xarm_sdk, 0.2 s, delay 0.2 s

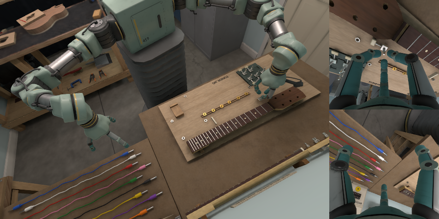R 419 -423 167, 1 0 -100, 0 100 0, 142, tips 0 -82 147, 71 41 147, -71 41 147. L 609 276 73, 0 0 -100, 79 -61 0, 17, tips 0 17 147, 14 -8 146, -14 -8 146. Base. Camera 795 -282 739, -51 17 -84, 53 83 -16
right.set_servo_cartesian([418.7, -422.9, 167.0, 180.0, 0.4, -180.0])
right.set_gripper_position(850)
right.move_thumb(0.0, -81.8, 146.7)
right.move_index(70.7, 40.8, 146.7)
right.move_middle(-70.7, 40.8, 146.7)
left.set_servo_cartesian([609.4, 276.2, 73.1, -179.8, 0.0, 52.1])
left.set_gripper_position(102)
left.move_thumb(0.0, 16.6, 146.7)
left.move_index(14.1, -8.1, 146.5)
left.move_middle(-14.4, -8.3, 146.3)
base.move(0.0, 0.0, 0.0)

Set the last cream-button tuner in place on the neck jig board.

right.set_servo_cartesian([418.7, -422.7, 167.0, 180.0, 0.4, -180.0])
left.set_servo_cartesian([609.4, 276.8, 51.3, -179.8, 0.0, 51.9])
left.set_gripper_position(101)
left.move_thumb(0.0, 16.7, 146.7)
left.move_index(14.5, -8.2, 146.6)
left.move_middle(-14.6, -7.9, 146.4)
